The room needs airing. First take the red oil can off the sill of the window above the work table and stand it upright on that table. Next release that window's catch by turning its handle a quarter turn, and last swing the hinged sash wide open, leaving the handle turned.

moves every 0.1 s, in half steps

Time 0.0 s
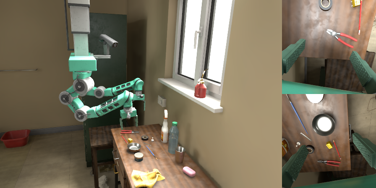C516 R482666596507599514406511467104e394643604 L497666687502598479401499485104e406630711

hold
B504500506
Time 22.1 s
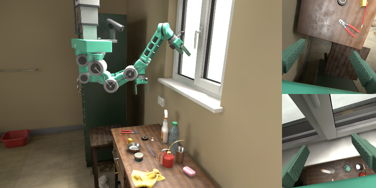C516 R583530622571567522529500404097e483564610 L505633713506598480405499468104e411598720

R500456500e500458500 L500458500e500456500
R500458500e500458500 L500458500e500456500
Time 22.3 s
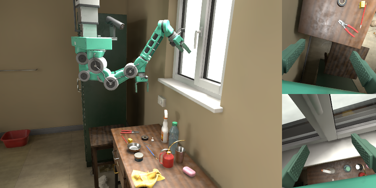C516 R583524622571567522529500404097e483560610 L505627713506598480405499468104e411593720

R500458500e500458500 L500458500e500458500
R500458500e500460500 L500458500e500460500
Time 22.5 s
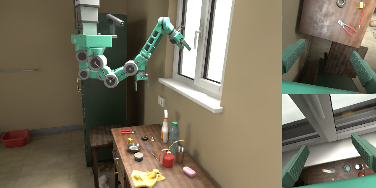C516 R583521622571567522529500404097e483555610 L505624713506598480405499468104e411589720

R500460500e500460500 L500460500e500460500
R500460500e500460500 L500462500e500460500
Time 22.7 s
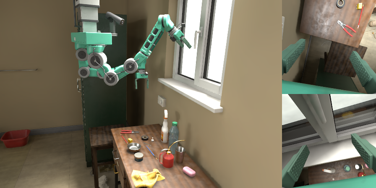C516 R583516622571567522529500404097e483551610 L505619713506598480405499468104e411585720

R500458500e500458500 L500458500e500458500
R500458500e500460500 L500458500e500460500
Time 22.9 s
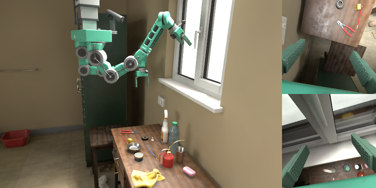C516 R583512622571567522529500404097e483547610 L505615713506598480405499468104e411580720

R500462500e500462500 L500460500e500460500
R500464500e498464500 L500462500e500462500
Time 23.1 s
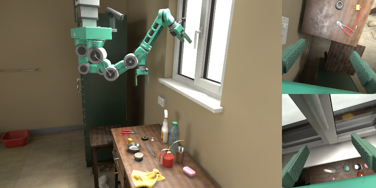C516 R583507622571567522529500404097e483542610 L505610713506598480405499468104e411576720

R500464500e498462500 L500462500e500462500
R500466500e498466500 L500466500e500464500
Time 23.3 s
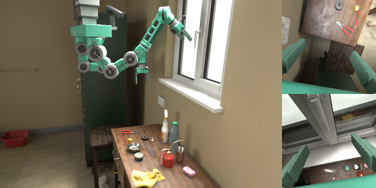C516 R583503622571567522529500404097e483539610 L505606713506598480405499468104e411572720

R500472500e500472500 L500474500e498466498
R500484500e498482500 L500484500e496476498
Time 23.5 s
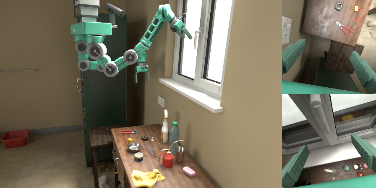C516 R583501622571567522529500404097e483535610 L505604713506598480405499468104e411569720

Le498490500
R500498500
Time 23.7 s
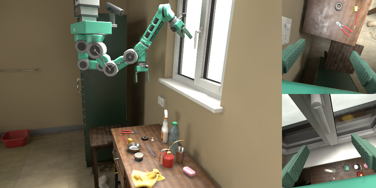C516 R583501622571567522529500404097e482535610 L505604713506598480405499468104e411567720

hold
hold
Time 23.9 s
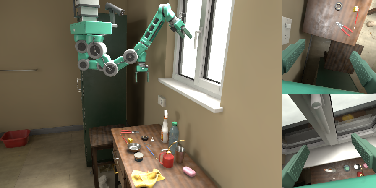C516 R583500622571567522529500404097e482534610 L505603713506598480405499468104e411567720

hold
R502502502500500500486
R515510507
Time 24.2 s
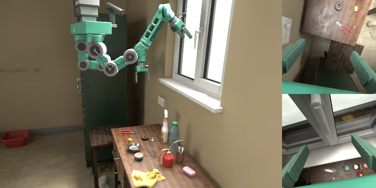C516 R583500622571567522529500404097e482534610 L505603713506598480405499468104e411567720

R529520512500500500467
R541530515
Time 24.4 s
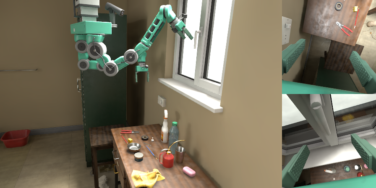C516 R586503623571567522529500404093e483535611 L505603713506598480405499468104e411567720

R548534518500500500461
R548536518
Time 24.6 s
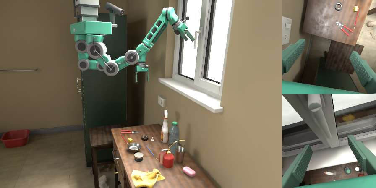C516 R591506625571567522529500404076e485536612 L505603713506598480405499468104e411567720

R547534516500500498472
R543532515
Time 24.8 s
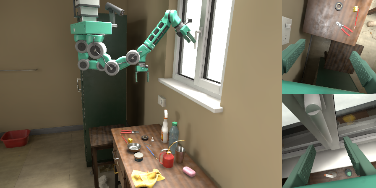C516 R596510627571567522529500404058e487537613 L505603713506598480405499468104e411567720

R543532513500500500486
R537524511
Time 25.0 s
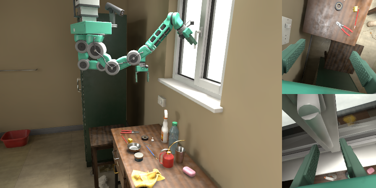C516 R599512628571567522530500404045e488537613 L505603713506598480405499468104e411567720

R529520508
R514512505
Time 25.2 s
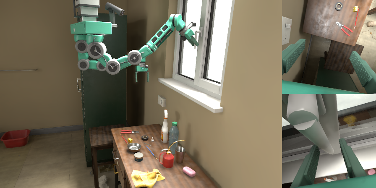C516 R604515629571567522530500404044e489537614 L505603713506598480405499468104e411567720

hold
R500500500
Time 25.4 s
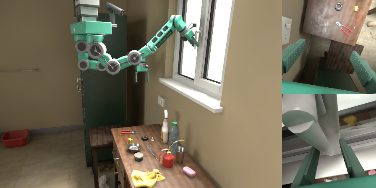C516 R604516629571567522530500404044e489537614 L505603713506598480405499468104e411567720

R500500500500500500460
R500500500500500500460
R500500500500500500460
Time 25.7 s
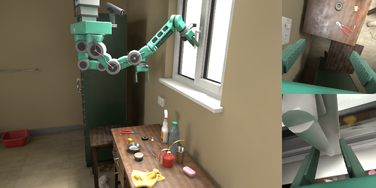C516 R604516629571567522530500404044e489537614 L505603713506598480405499468104e411567720

hold
R500500500500500500460
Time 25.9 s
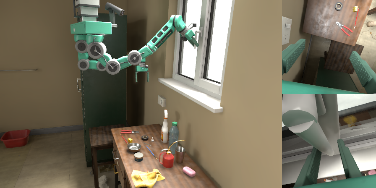C516 R604516629571567522530500404032e489537614 L505603713506598480405499468104e411567720

hold
hold
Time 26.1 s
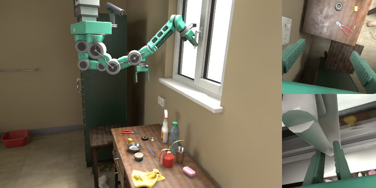C516 R604516629571567522530500404019e489537614 L505603713506598480405499468104e411567720

hold
hold
